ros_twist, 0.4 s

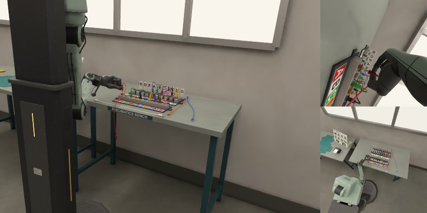R 624 -6 952, 36 -90 -25, 93 36 4, 0, tips 25 42 129, 26 66 131, 8 54 75, -13 52 67. Base. Camera -963 -837 1400, 90 31 -31, 34 -94 7

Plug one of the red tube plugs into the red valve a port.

twist: {linear: {x: 0.005, y: 0.006, z: -0.028}, angular: {x: -0.06, y: 0.15, z: 0.04}}
gripper: {position: 0.000}
thumb: {thumb_x: 0.000, thumb_y: 0.000, thumb_z: 0.000}
index: {index_x: 0.000, index_y: 0.000, index_z: 0.000}
middle: {middle_x: 0.000, middle_y: 0.000, middle_z: 0.000}
ring: {ring_x: 0.000, ring_y: 0.000, ring_z: 0.000}
cmd_vel: {linear: {x: 0.000, y: 0.000}, angular: {z: 0.000}}
